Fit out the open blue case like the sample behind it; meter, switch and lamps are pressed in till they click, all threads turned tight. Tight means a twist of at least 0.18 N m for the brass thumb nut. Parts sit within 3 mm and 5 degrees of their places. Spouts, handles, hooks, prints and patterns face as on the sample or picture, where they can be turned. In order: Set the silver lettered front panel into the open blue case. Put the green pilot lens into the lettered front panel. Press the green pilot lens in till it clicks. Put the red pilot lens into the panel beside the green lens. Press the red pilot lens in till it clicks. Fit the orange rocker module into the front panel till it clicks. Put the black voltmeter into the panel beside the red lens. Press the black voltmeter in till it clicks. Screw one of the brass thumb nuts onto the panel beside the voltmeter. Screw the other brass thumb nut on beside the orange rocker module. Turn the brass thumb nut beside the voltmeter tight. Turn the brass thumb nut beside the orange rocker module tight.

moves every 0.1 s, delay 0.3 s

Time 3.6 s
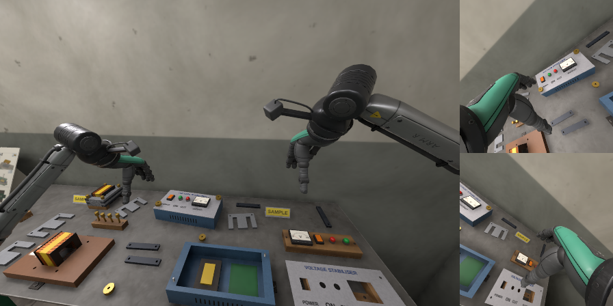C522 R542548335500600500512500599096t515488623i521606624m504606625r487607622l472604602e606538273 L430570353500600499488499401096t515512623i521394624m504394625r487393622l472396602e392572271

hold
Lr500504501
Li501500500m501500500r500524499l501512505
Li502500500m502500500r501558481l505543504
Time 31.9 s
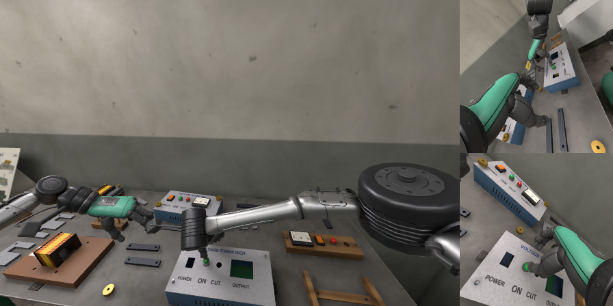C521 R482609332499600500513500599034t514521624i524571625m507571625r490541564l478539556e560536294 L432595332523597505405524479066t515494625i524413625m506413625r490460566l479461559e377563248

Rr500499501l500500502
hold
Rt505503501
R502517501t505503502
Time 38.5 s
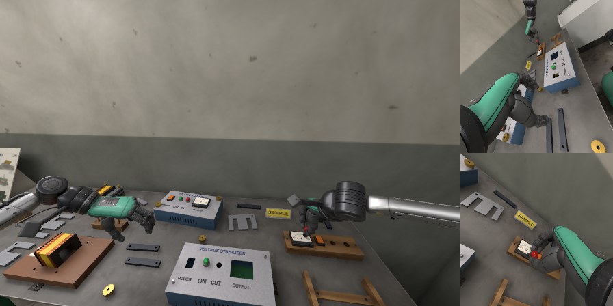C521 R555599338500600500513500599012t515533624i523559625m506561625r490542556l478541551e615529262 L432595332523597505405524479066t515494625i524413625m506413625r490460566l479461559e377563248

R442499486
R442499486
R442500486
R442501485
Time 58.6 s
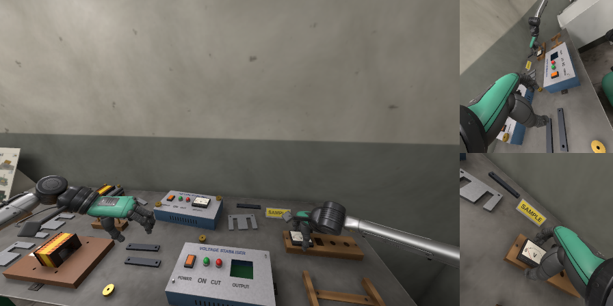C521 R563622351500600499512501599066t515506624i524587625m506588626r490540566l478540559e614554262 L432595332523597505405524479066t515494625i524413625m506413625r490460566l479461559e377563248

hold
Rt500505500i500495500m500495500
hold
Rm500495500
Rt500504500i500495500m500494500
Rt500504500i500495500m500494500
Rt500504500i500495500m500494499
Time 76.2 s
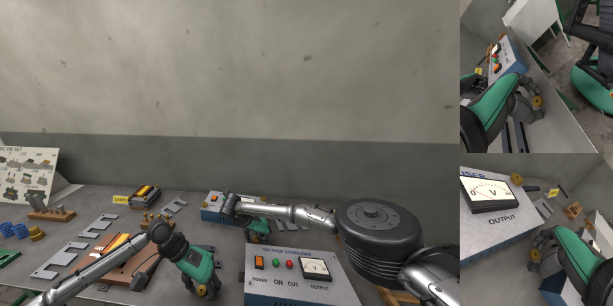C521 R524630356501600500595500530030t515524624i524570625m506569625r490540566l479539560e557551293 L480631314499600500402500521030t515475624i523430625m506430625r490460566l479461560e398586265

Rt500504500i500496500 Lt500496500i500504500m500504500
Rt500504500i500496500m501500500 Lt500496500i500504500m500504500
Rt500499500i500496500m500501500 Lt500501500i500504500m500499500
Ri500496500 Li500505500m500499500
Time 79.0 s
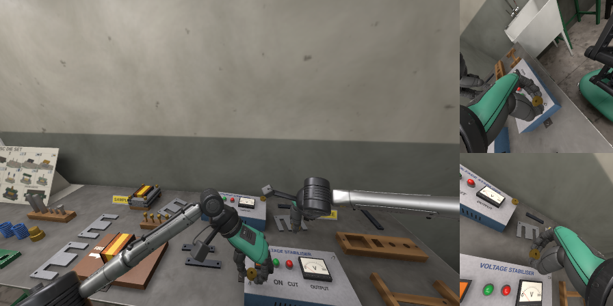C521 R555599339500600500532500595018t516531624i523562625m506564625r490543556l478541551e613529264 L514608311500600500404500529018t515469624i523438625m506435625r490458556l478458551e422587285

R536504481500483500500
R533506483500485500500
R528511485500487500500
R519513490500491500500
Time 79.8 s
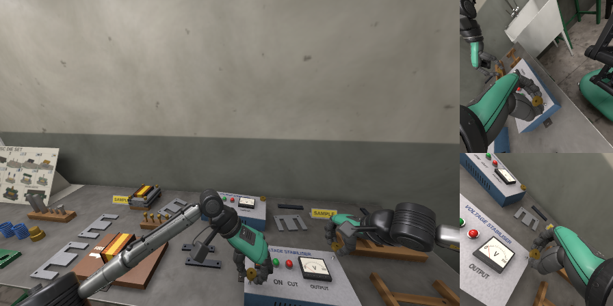C521 R578606327499600500495500600018t516531624i523562625m506564625r490543556l478541551e627538234 L514608311500600500404500529018t515469624i523438625m506435625r490458556l478458551e422587285

R500500500
Rt499512497m500492497
hold
hold
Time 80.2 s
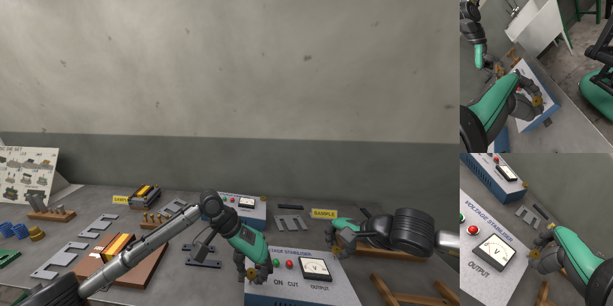C521 R578607327500600500495500600018t516531624i523562625m506564625r490543556l478541551e627538235 L514608311500600500404500529018t515469624i523438625m506435625r490458556l478458551e422587285

R499504500500500499500 L499504499501500499500
R499508500501500498500 L498508498t500487496m500509496r500499500
R499509500 L498510498501500499500
R499507500 L499509499
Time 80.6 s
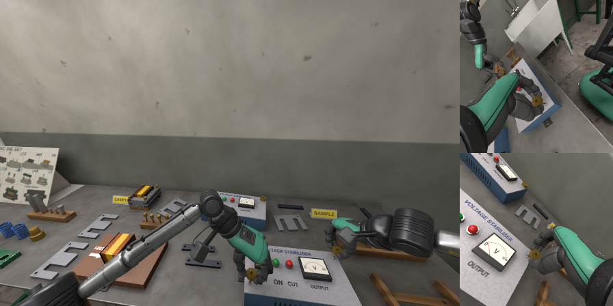C521 R577608328501600500495500600018t515530624i523562624m506564625r490543556l478541551e627538235 L514609311501600501404500529018t515469624i523438625m506435625r490458556l478458551e422587285

R500507500 L500508500
R500507500 L500507500
R500504500501500500500
hold
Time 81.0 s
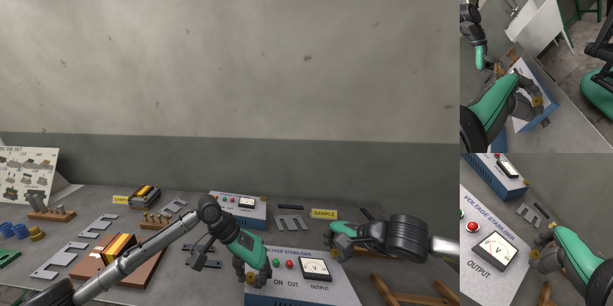C521 R577611328502600501495499600018t515530624i523562624m506564625r490543556l478541551e627539236 L514612311501600501404501529018t515469624i523438625m506435625r490457556l478458551e421589283

hold
hold
R500501500 L500502500
R500503500 L500503500
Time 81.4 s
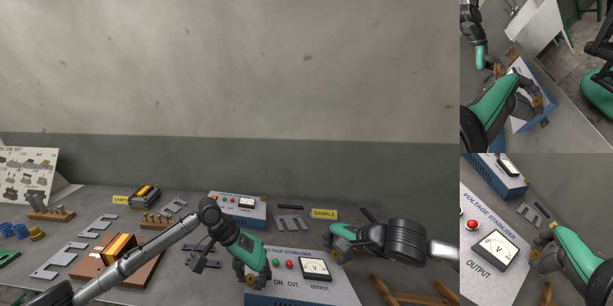C521 R577612328502600502495498600018t515530624i523562624m506564625r490543556l478541551e627539236 L514613311501600501404501529018t515469624i523438625m506435625r490457556l478458551e421589283

hold
hold
hold
R493500508499500501500t500506498i500498499m500495498e496494514 L511500506t499493498i500502499m500504498
R487500517498499502500t500499500i500499500m500499500 L522500510499501501500t499500500i500501500m500501500
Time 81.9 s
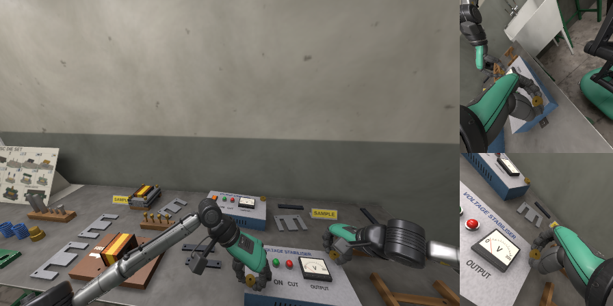C521 R577613328502600502495498600018t515530624i523562624m506565625r490543556l478541551e627539237 L514614311501600501404501529018t515469624i523438624m506435625r490457556l478458551e421589283

R488500523i500503501m500502501 L528500508t499499500i500498501m500497501
R497500525t501502500i500504501m500505501 L527501499t500495499i500497501m500494502
R508500520t499500499i500504500m500505500 L520500488t503495499i500496500m500495501
R515499513t499498500i500504500m500504500 L510499479t503497499i500496500m500496500
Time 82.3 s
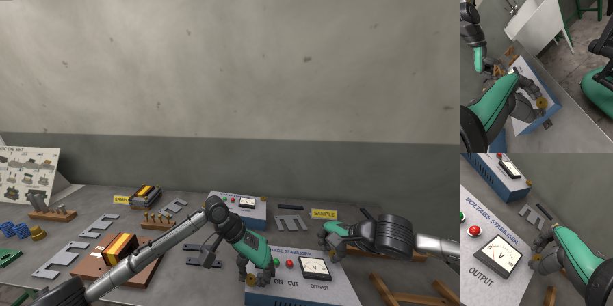C521 R574613334500600500494500600021t516527625i523562625m506564625r490543556l478541551e626537244 L521614314500600501404500530026t511477625i523438625m506436625r490457556l478458551e428589286

R518499501t499492500i500507500m500506500r500498504l500500502 L497499477t503505500i500493500m500494500r500502503l500501503
R518499492t498490500i500506501l500499503 L487499482t504508500m500496500r500503504
R513500485t498488500i500505501r500498507l501498506 L481500493t503510500i500495500r500502507l501502506
R504501481t498485501r500500504 L481501502t503511501l501501503
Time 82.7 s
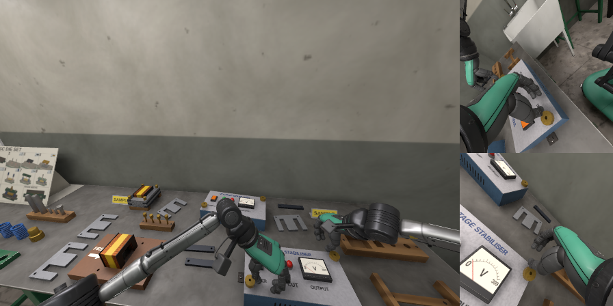C521 R579613338500600500494500600024t517530624i523568625m506570625r490542557l478541552e624537246 L523614307500600501405500530026t514471624i523432625m506429625r490458558l478459552e428590285

R493501482t500486501r500500504l500500503 L486501512t500511501r500500504
R484500487t502490501l500500502 L493499518t498508501r500500502l500500502
R480500496r500500502l500500502 L502499520t497504500r500500502
R480500504t501503500r500500502l501499502 L510499517t496501500r500500502
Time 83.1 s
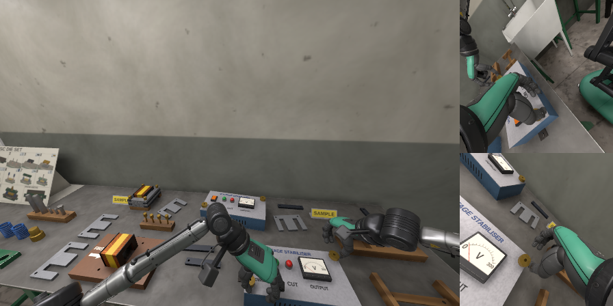C521 R581613333500600500495500600039t513517624i523572626m506572625r490541563l478540557e626538240 L517614307500600501404500530037t519481624i523428625m506428625r490459563l479460556e423590283

R488500513t501507500 L517500508t497498500l500500502
R497500517r500499501e494494517 L518500498t498496500
R507499516t500506500r500499501 L514500488t499495500
R515499513t498506500 L508500481t502492500
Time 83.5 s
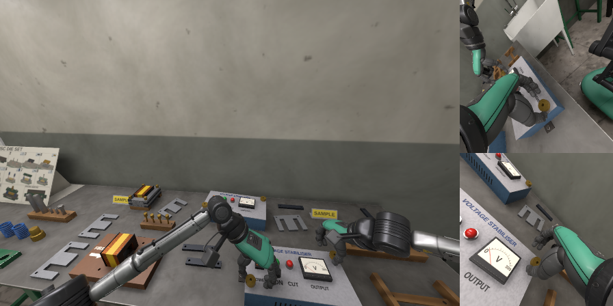C521 R574613333500600500494500600041t515516624i523572626m506572625r490541565l479539559e625538244 L520614313500600500404500530043t515486624i523428625m506428625r490460566l478461558e428589286

R520499504t495506500 L499500478t506491500
R523500494t491505499 L490500479t511490500
R517501483500500500500t490499500 L483500486t517493501
R506500478t492494500 L481499493t521495502
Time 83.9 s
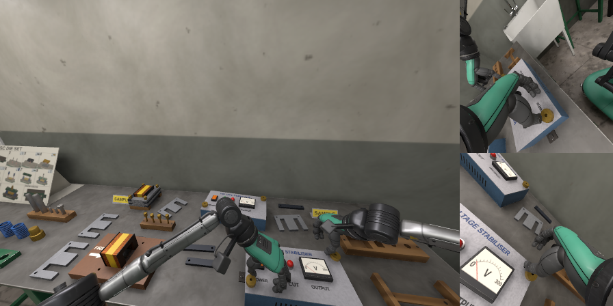C522 R578612338500600500495500600030t520527624i523572626m506572625r490540566l479539559e624536245 L523614308501600501405500530038t500481623i523428625m506428625r490460566l478461559e429590285

R492498479t496493501 L483499501t524500503
R483497486t501496500 L487499508t527506503
R478498494t504498500 L495499512t528512504
R478498503t507499500 L502500512t527517504
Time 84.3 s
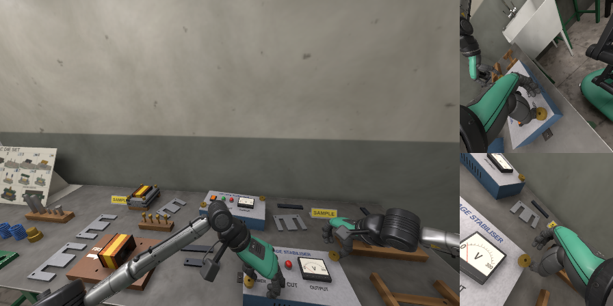C522 R580613332499600500495500600034t511523624i523572626m506572625r490540566l479539559e625538239 L518614308501600501405501531022t499465620i523428625m506428625r490460566l478461559e423590283

R484498512t508503500 L509501504t526520503
R493498518t507506500 L512501495t521520502
R505498518t503508500 L510502485t517519501
R514498513t500507500 L504502478t516514500
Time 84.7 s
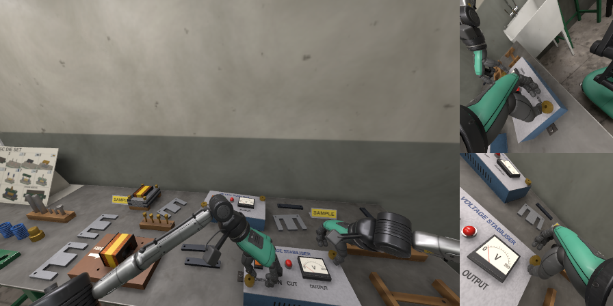C521 R573613334500600500495500600041t517516625i523572626m506572625r490540566l479539559e625538243 L522613314501600501405500530029t518472623i523428625m506428625r490460566l478461559e428588286

R519498502e503497493 L495502474t516511500
R520499492t494501500 L485502475
R513499483t493497500 L477502487
R504500479t493492501 L479500500t495501501
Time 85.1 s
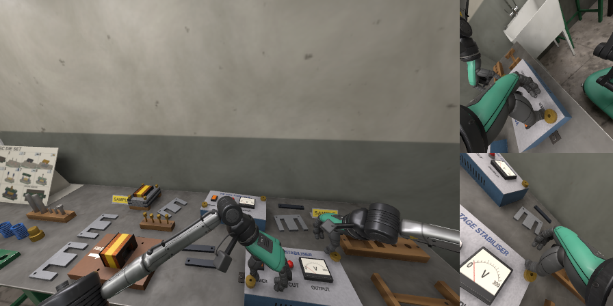C522 R577613338499600500495500600030t522527624i523572626m506572625r490540566l479539559e624536245 L525613308501600501405501531033t518476624i523428625m506428625r490460566l478461559e429590285

R494502482t496488502 L487500511t488493501
R486503486t500485502 L495500517t487491500
R479502494t504485502 L503499519t489493499
R477500502t508491501 L509499516t493496499
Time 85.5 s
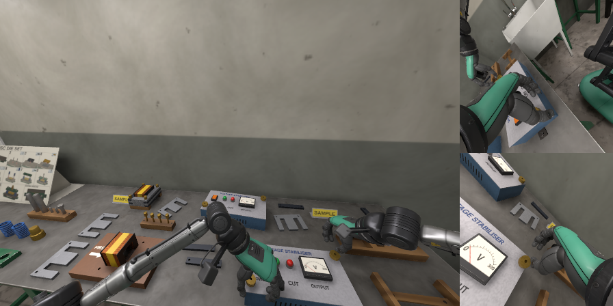C522 R581612333500600500495500600027t510530623i523572626m506572625r490540566l479539559e626537239 L517614307501600501405500530043t526486625i523428625m506428625r490460566l478461559e423590283

R484499512t509497501 L515499508t491494499
R495500518t506501500 L519499499t492491499
R507501517t502505500 L518499488t496490499
R516500512t500506500 L511499481t500489499
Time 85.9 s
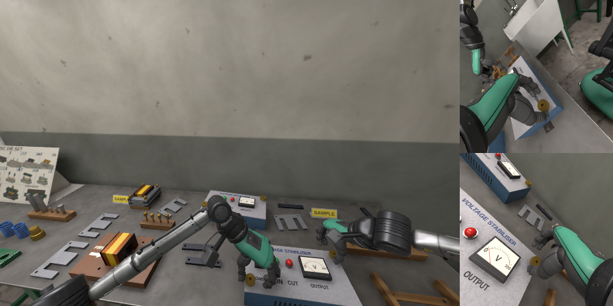C521 R574612334500600500495500600042t515514625i523572626m506572625r490540566l479539559e626537244 L521614313500600500404500530042t514485625i523428625m506428625r490460566l478461559e428589286

R521499502t496507500 L499500478t504492499
R522500493t491505499 L489500481t506497500
R516501484t489499500 L482500490t509502501
R506502479t490493500 L481500500t507507502
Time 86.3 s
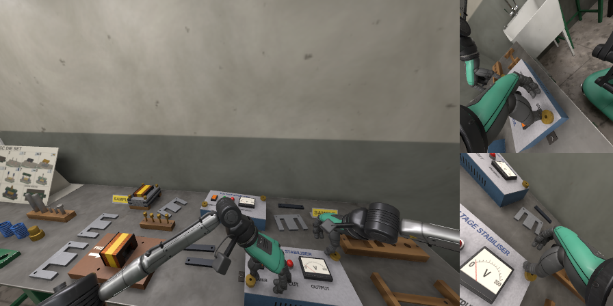C522 R577612338499600500495500600033t524524624i523572626m506572625r490540566l479539559e624536246 L524613308501600501405500530030t507473623i523428625m506428625r490460566l478461559e429590285

R494502481t494489501 L485501510t505511502
R484502487t498488502e500498499 L492501518t501513502
R479500496t501492501 L501501521t498513502
R480500505t504495501 L509500520t493510502
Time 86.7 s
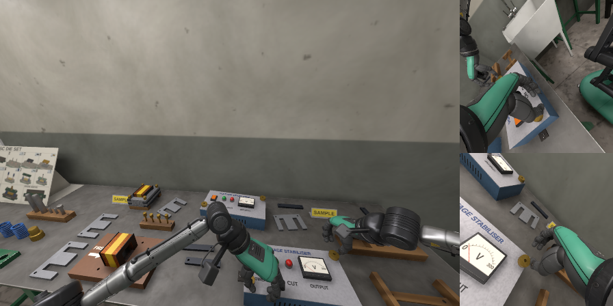C521 R580613332500600500495500600034t509523623i523572626m506572625r490540566l479539559e626538240 L517613308501600501405500530029t521472623i523428625m506428625r490460566l478461559e423590284

R487501513t505499501 L516500511t491504501
R497501518t504502500 L519500500t490497500
R508500517t503504500 L517500488t494494499
R516499513t501507499 L510499481t496490499
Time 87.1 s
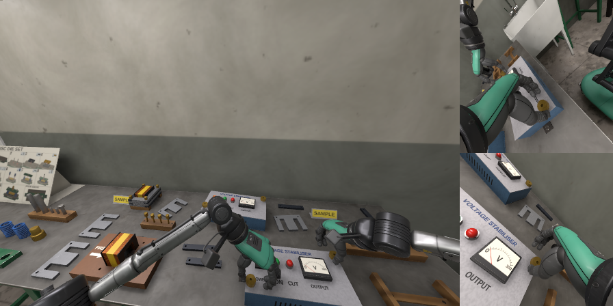C521 R574613334500600500495500600043t514514625i523572626m506572625r490540566l479539559e625537244 L521614313500600500404500529046t517489625i523428625m506428625r490460566l478461559e428589286

R521499503t497508499 L500499478t502488499
R523499494t491508499 L490500480t510487500
R517500484t489502500 L484500487t516490501
R507501478t489495501 L481501494t518498502
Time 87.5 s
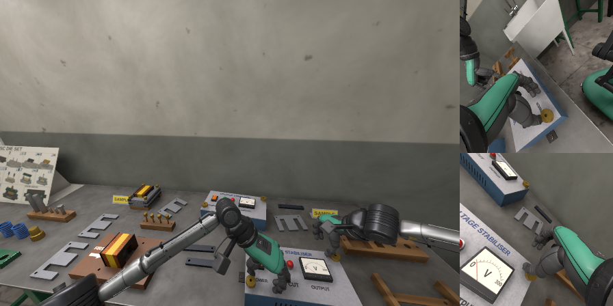C522 R577613338500600500495500600035t525522624i523572626m506572625r490540566l479539559e624537246 L524614308501600501405500530040t499483623i523428625m506428625r490460566l478461559e429590285

R493500479t493492501 L483501505t517508503
R483499486t497492501 L488502516t513514503
R479500498 L498502522t508519504
R481501507t503497501 L507502522t501521504
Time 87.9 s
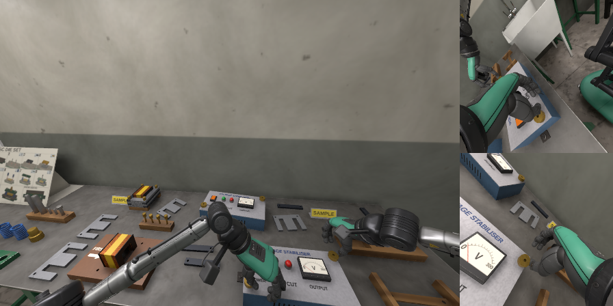C521 R579613332500600500495500600034t510523624i523572626m506572625r490540566l479539559e626538241 L518614308501600501405500530020t519463621i523428625m506428625r490460566l478461559e423590284

R488501515t504500500 L515502514t493519503
R497501519t505503500 L518502504t488514502
R507501519t503505500e496494511 L517501492t483501501
R517500514t501506500 L512500484t486491501
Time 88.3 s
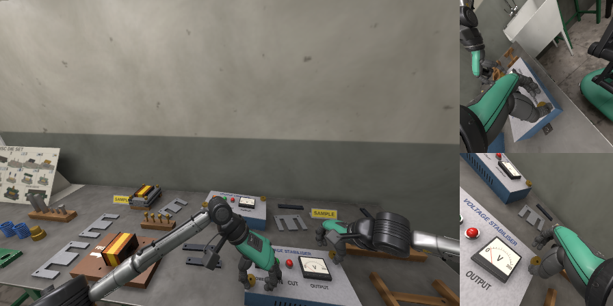C521 R574613333500600500495500600041t512516625i523572626m506572625r490540566l479539559e625538245 L520614313500600500404500529044t534487624i523428625m506428625r490460566l478461559e427589286

R522500504t498505499 L502500481t486481501
R524501494t494504499 L494500482t487474500
R518502484t492499500 L489500491t489470499
R509502479t492494501 L486500500t492473497
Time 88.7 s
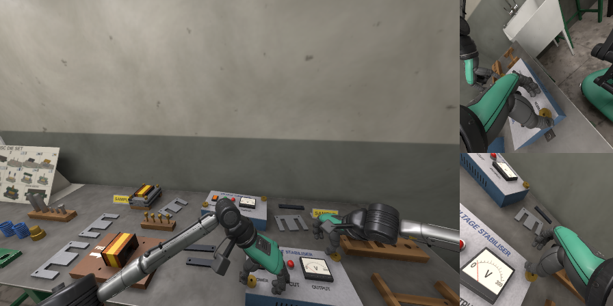C521 R579613338500600500495500600030t521526624i523572626m506572625r490540566l479539559e625536246 L522614307500600501404500529056t519499625i523428625m506428625r490460566l478461559e429590285

R495502478t495489502 L487500511t494478497
R486502481t499488502 L489500518t494483496
R488501488t502491501 L494499516t493488497
R495501496t504495500 Lt490492498
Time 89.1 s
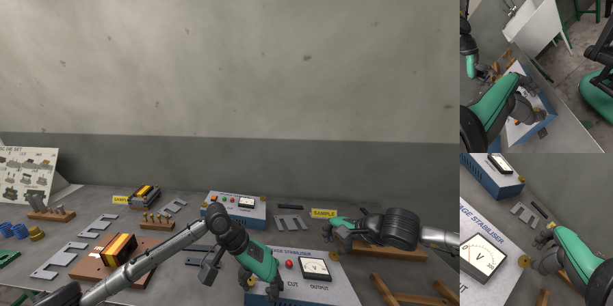C521 R581613332500600500495500600031t510526624i523572626m506572625r490540566l479539559e626538240 L517614307500600500404500529034t516477624i523428625m506428625r490460566l478461559e422590283

Rt503500500 Lt491494498
Rt503503500 L504499502t493495498
Lt496495498
Lt499496499
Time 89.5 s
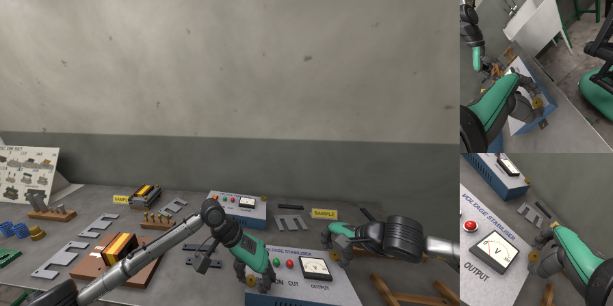C521 R578613329500600500495500600039t513518624i523572626m506572625r490540566l479539559e627538238 L515614311500600500404500529030t512473624i523428625m506428625r490460566l478461559e422589283

Lt501497499
Lt503497500
R501500499 Lt504498500
Lt505499500
R500499499 Lt505499500
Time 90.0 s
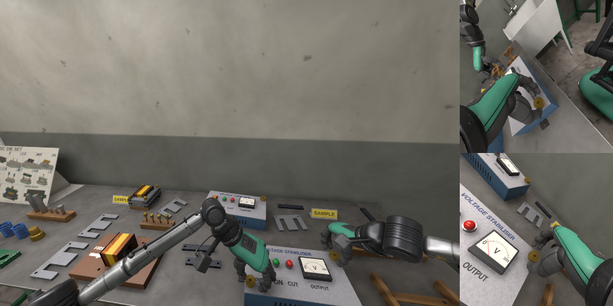C521 R578613329500600500495500600036t515521625i523572626m506572625r490540566l479539559e627538238 L515614311500600500404500529032t510475623i523428625m506428625r490460566l478461559e422589284

Lt505499500
Lt505499500
R495500502 L503499502t505499500
R488500505 L509500509
R485500498 L504500514
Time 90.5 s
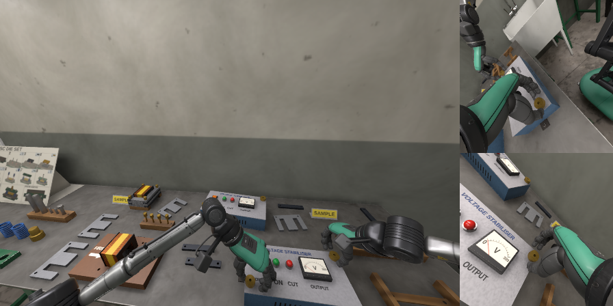C521 R578613329500600500495500600036t515521625i523572626m506572625r490540566l479539559e627538238 L515614311500600500404500530034t514477624i523428625m506428625r490460566l478461559e422589284

R490501483 L489500515t500497500
R501500478 L479500506
R514499485 L482499491t498501500
R522499496m500499500 L489500479t498502500
